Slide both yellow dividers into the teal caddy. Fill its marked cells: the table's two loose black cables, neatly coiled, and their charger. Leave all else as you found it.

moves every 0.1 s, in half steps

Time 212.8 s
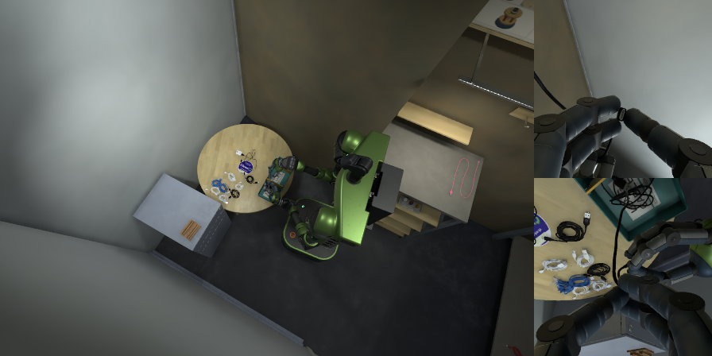C569 R512931421457586474552500415000t500496645i512505648m488503646e625914409 L506950411449485585418477447001t500509646i512489646m488492647e572915304

Lt500499499i500500499m500501499
Lt500494497i500505498m500504498
Lt500489494i500509496m500507496
Lt500486492i500512495m500509495
Lt500488494m500508496
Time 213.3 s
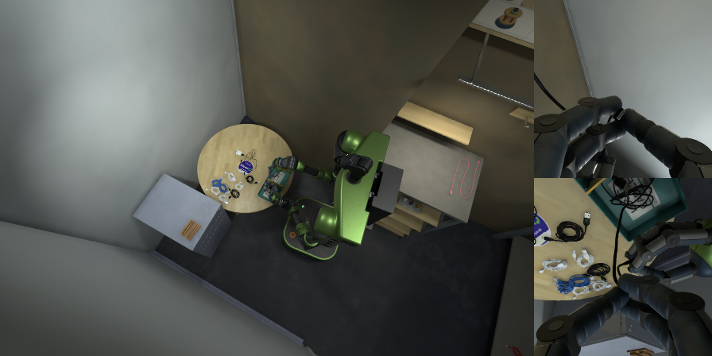C569 R512931421457586474552500415000t500496645i512505648m488503646e625914409 L506950411449485585418477447000t500505644i512490646m488497645e572915304

Lt500493497i500509497m500505498
Lt500498500i500506498m500501500
hold
hold
Lt500495498m500502499
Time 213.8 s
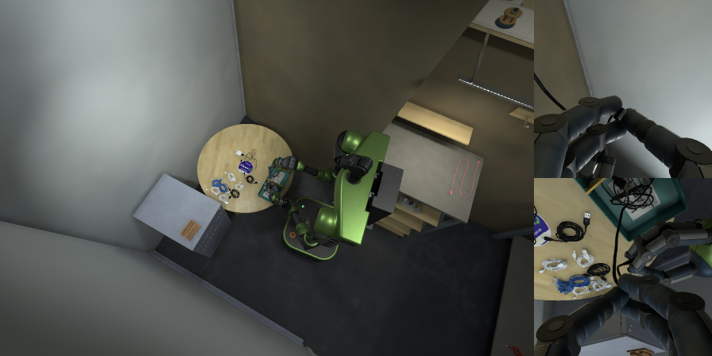C569 R512931421457586474552500415000t500496645i512505648m488503646e625914409 L506950411449485585418477447000t500506645i512491646m488497645e572915304

hold
Rt500509496i500491496m500495498
Rt500497499i500502498m500505500
Rt500484500i500514499m500516501
Rt500480500i500518499m500519500
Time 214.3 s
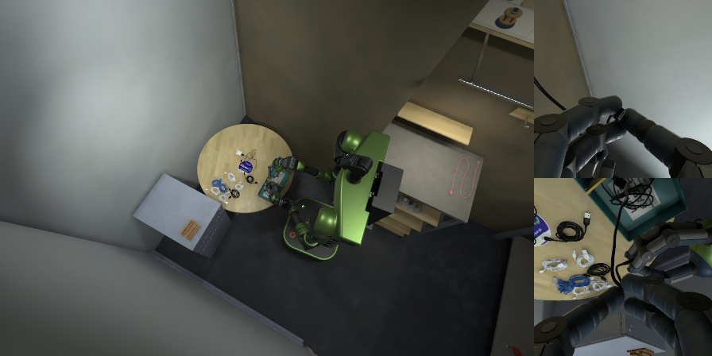C569 R512931421457586474552500415005t500488645i512511646m488511646e625914409 L506950411449485585418477447000t500506645i512490646m488497645e572915304

Rt500481501i500518500
Rt500491500i500509500m500508500
hold
hold
hold
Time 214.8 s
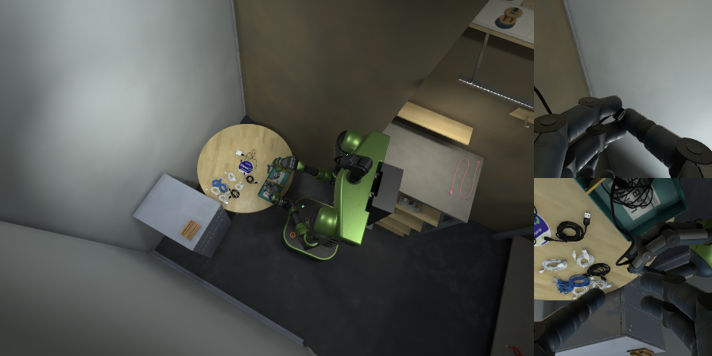C569 R512931421457586474552500415030t500476645i512523646m488522646e625914409 L506950411449485585418477447000t500505645i512490646m488497645e572915304

hold
hold
R525464529
R547432561
R564414596500500500500
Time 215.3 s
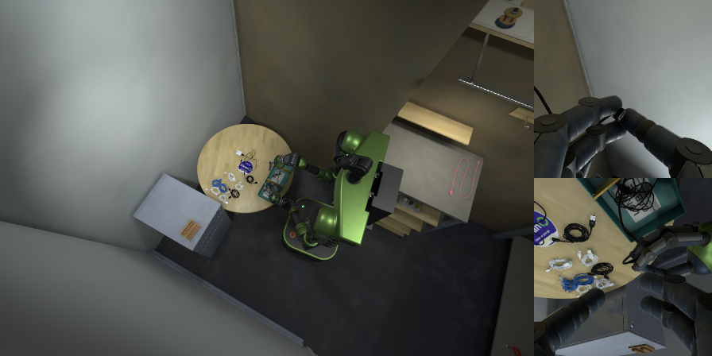C569 R517925427457586474552500415030t500476645i512523646m488522646e625914408 L506950411449485585418477447000t500505645i512490646m488497645e572915304

R566424614
R561444629
R556462641 L500498500501500498500
R551474648 L501490504507500478500
R547478645500502500500 L504482509513500458500
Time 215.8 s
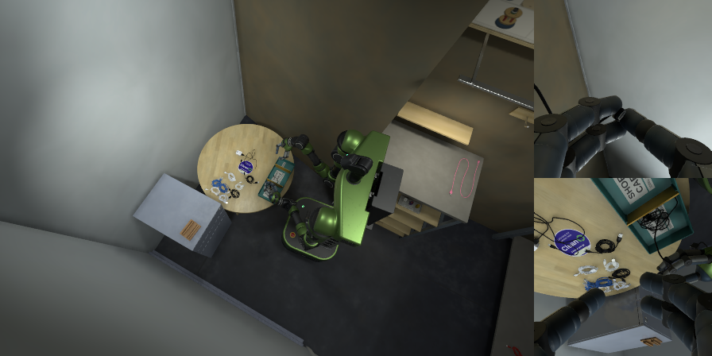C569 R528914455457586473552500415030t500476645i512523646m488522646e617915407 L506949411448486585417483447000t500505645i512490646m488497645e572915304

R535476621495506503500 L507474513519502440500
R519474588485512508500 L509472512520502436500
R495470540473520515500 L509472512521502433500
R476468504461526519500 L509470512521502433500
R463464482456530523500 L507470513521502431500
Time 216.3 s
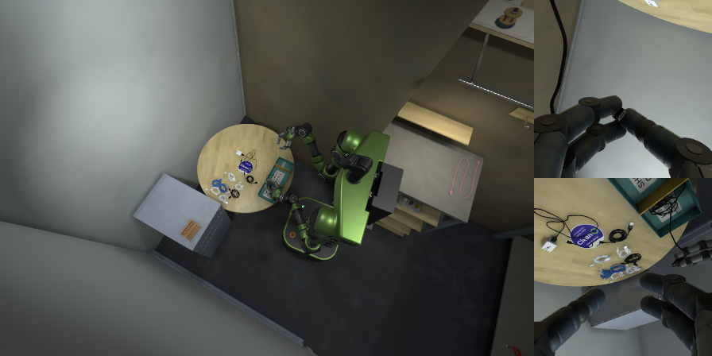C569 R529909468446577465543489410030t500476645i512523646m488522646e609915416 L507944414446499584420530449000t500505645i512491646m488497645e573914297

R460462477452532524500 L507468513521502431500t500496498i500507497
R460458479450532524500 L505468511521502431500
R461458483450534522500 L505468511521502433500
R464456486450532522500 L503466512521500433500
R465454490449532520500 L503466512522498435500
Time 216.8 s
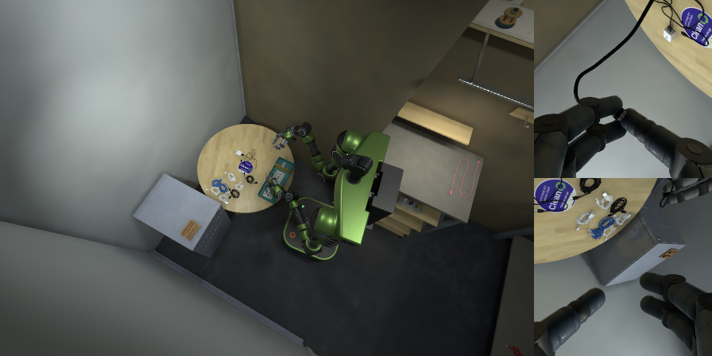C569 R521901464428555458526465410030t500476645i512523646m488522646e608915417 L508939416449511585442568456000t500506645i512491646m488497645e575914295

R468454493447532521500 L501464512522492435500
R469452497447532519500 L501464512524488435500
R471454501447532519500 L500462510524486435500
R473454506447532519500 L500460510522486435500
R476456510444532517500 L498458509522486435500t500494497i500505498m500503499
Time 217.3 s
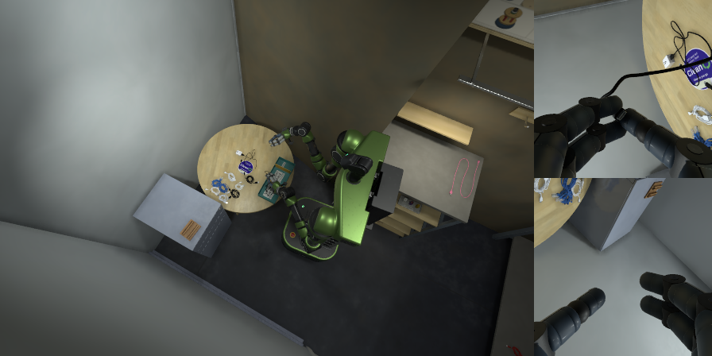C569 R513890464411525462513433427030t500476645i512523646m488522646e607915417 L508931419449522583488594468000t500506645i512491646m488497645e574914300

R478456511444532517500 L496456509522486437500
R479458515444530515500 L496454509522484437500t500493497i500506498
R482460519444530515500 L496452509522484437500t500495498i500505498m500502499
R483464523444530513500 L496450507522484437500
R485468524441530512500 L495450505523484439500
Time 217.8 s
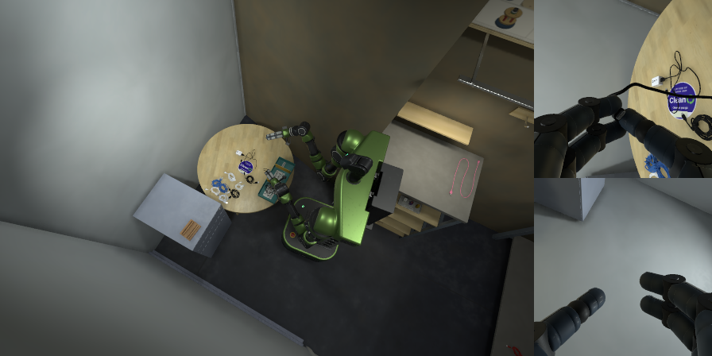C569 R509882468403503476508411454030t500476645i512523646m488522646e607915418 L507922421452531582531594483000t500505644i512490646m488497645e571915308

R488470526441530512500 L497450503527484440500
R490474527441530510500 L499450502529482442500
R492478529441530510500 L500450500532480443500
R494482528440528508500 L500448500532478445500
R497486530438528508500 L500446500533478447500
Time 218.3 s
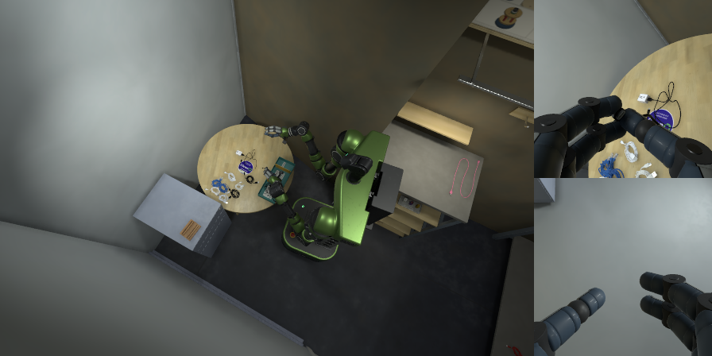C569 R506876475401490501510401498030t500476645i512523646m488522646e606914419 L507911422454534582570570510000t500505645i512490646m488497645e568915312

R497490530438528506500 L500446498535478447500
R499496531437528505500 L501442498535478447500
R499500529439526504500 L501440498535478447500
R502504526439526502500 L501434498533480447500
R502508524437526503500 L500424498531480449500
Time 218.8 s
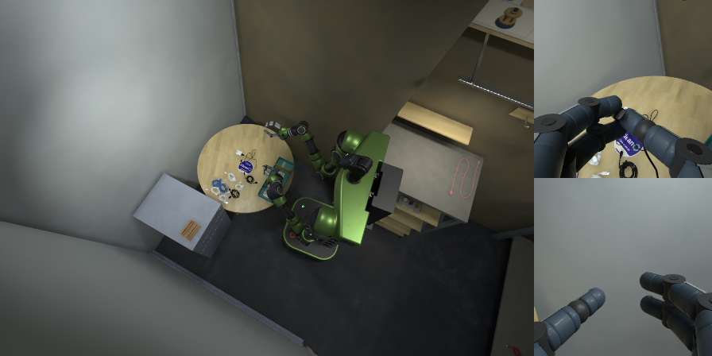C569 R506876482403492523516408536030t500476645i512523646m488522646e605914420 L506900422454532583586537534000t500505644i512490646m488497645e568915312

R503512522436526501500 L500418500531480449500
R505516519436526501500 L500414500530482454500
R506520517436526499500 L500402502531486468500
R507524513436524499500 L500388502532492486500
R508526508437524496500 L499370502529496499500
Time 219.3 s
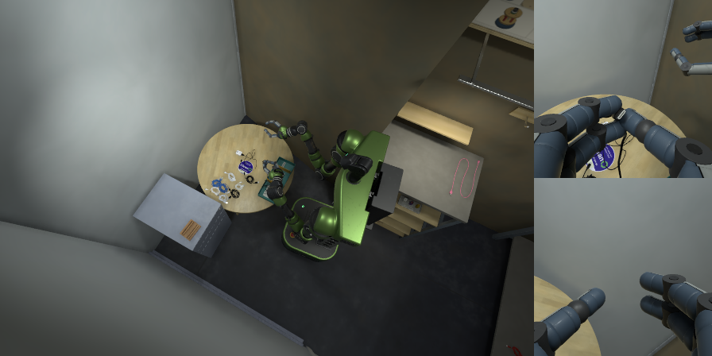C569 R506880487410509543527436572030t500476645i512523646m488522646e605914421 L506878422453526584587501549000t500505644i512490646m488497645e565915315

R507528504437522496500 L499358504527498508500
R508530500437522494500 L497350505523500511500
R509532496437520492500 L497348505524500513500
R510532491437520492500 L497348505522500513500
R511530487437520492500 L499348504522500513500
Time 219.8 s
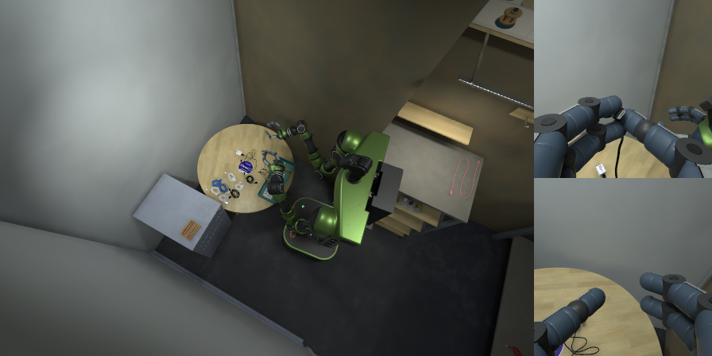C569 R508888487418534546538473588030t500476645i512523646m488522646e604914422 L505847424451508587587500549000t500505644i512490646m488497645e554912327

R510530481436520490500 L499348504522500513500
R511528479440518490500 L499348504524500513500
R508520484457512492500 L497348505524500513500
L497348505522500513500
R503502495 L497348503522500513500
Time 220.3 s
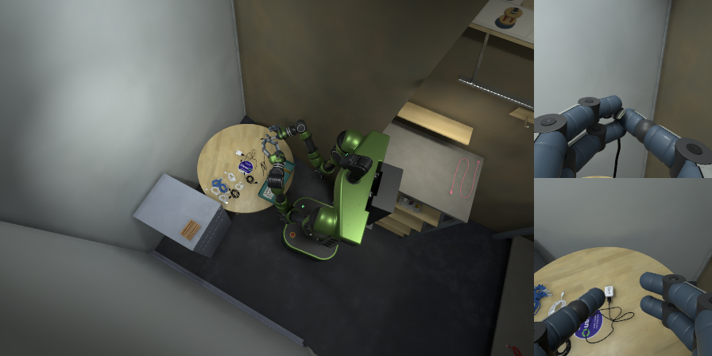C569 R510893484425553539546500589030t500476645i512523646m488522646e603914423 L504815425451490587587500549000t500505644i512490646m488497645e538902344

L499348502521500511500
L499346502521500511500
L500344502519500510500
L500342500517500510500
L500342500516500508500
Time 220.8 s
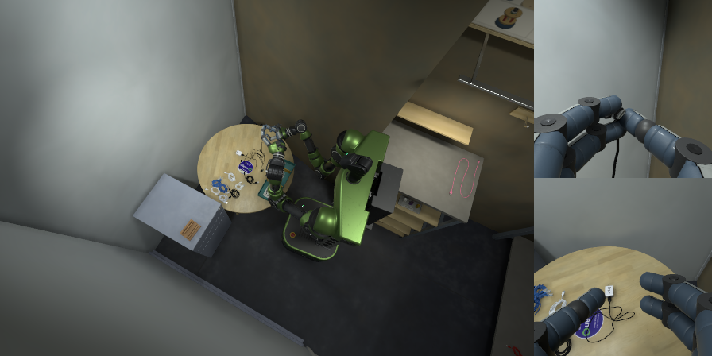C569 R510893484425553539546500589030t500476645i512523646m488522646e603914422 L504782427453475584587500549000t500505644i512490646m488497645e523884361

L500342498516500508500
L500342498516500508500
L500340498514500509500
L500340498514500509500
L501340498514500509500
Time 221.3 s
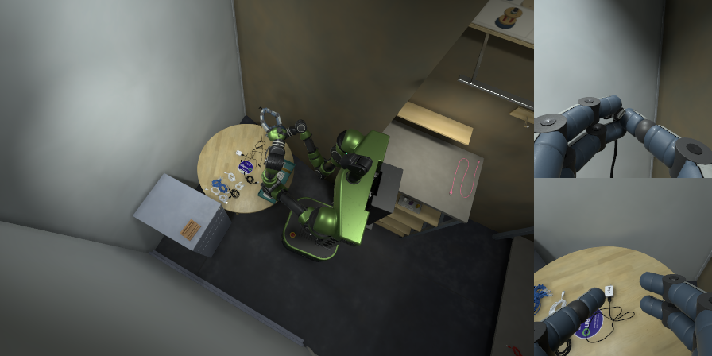C569 R510893484425553539546500589030t500476645i512523646m488522646e603914422 L503749427454464581587500549000t500505644i512490646m488497645e512858374

L501342498516500508500t500494498i500506498m500503499
L501342498516500508500t500493497i500507498m500504499
L500342500516500508500t500492496i500508497m500505498
L500342498514500509500t500490495i500510496m500506497
L501342498514500509500t500489494i500511495m500507496
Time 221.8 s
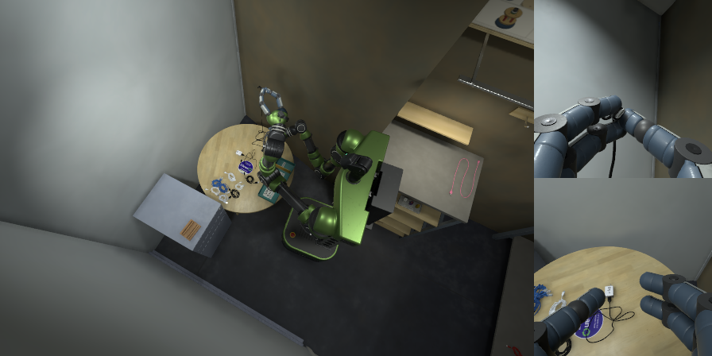C569 R510893484425553539546500589030t500476645i512523646m488522646e603914422 L503715428457453577587500549000t500504644i512490647m488498645e508830380

L501342498514500509500t500488494i500512495m500508496
L501342498516500508500
L500342498516498508500
L500350498516498507500
L501392498
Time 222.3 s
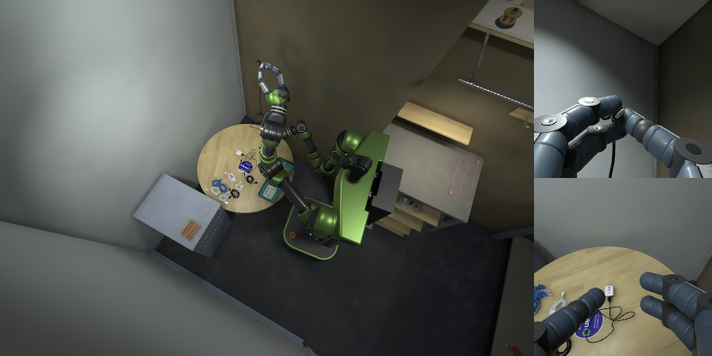C569 R510893484425553539546500589030t500476645i512523646m488522646e603914422 L502686428459444572587500549000t500504644i512490646m488498645e510803379

L503444495507500503500
hold
Lt500493497i500509496m500504498
L499500496t500497499i500506498m500501500
hold
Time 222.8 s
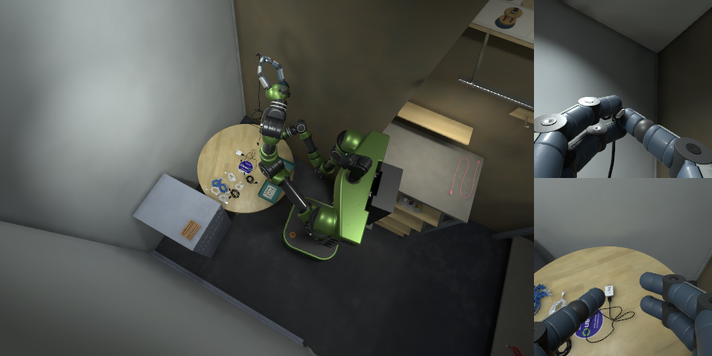C569 R510893484425553539546500589030t500476645i512523646m488522646e603914422 L502679428460441570587499549000t500505645i512490647m488497645e511797379

Lm500502499
hold
L504498493
R501496496
hold
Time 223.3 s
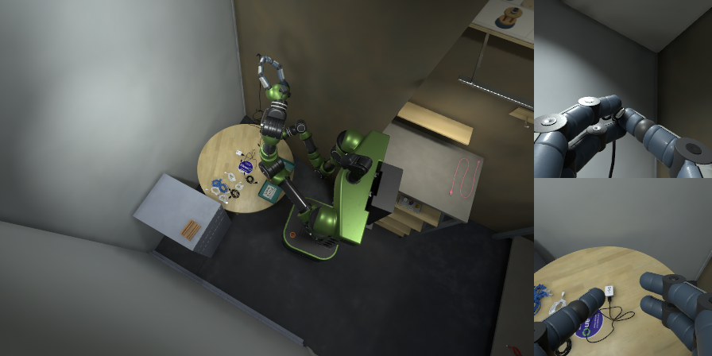C569 R510893484425553539546500589030t500476645i512523646m488522646e603914422 L503679428460441570587499549000t500505645i512490647m488497645e511797379

hold
R501498498
L503498495
hold
hold
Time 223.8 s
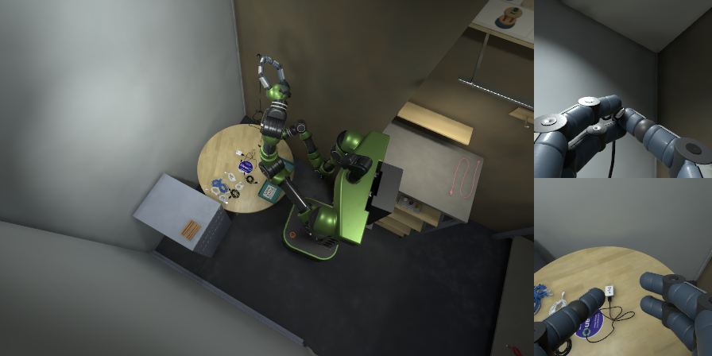C569 R510893484425553539546500589030t500476645i512523646m488522646e603914422 L503679428460441570587499549000t500505645i512490647m488497645e511797379

hold
hold
hold
hold
hold
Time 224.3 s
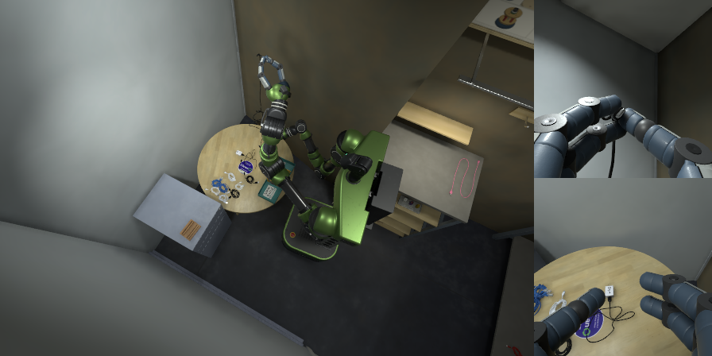C569 R510893484425553539546500589030t500476645i512523646m488522646e603914422 L503678428460441570587499549000t500505645i512490647m488497645e511797379

hold
hold
hold
hold
hold
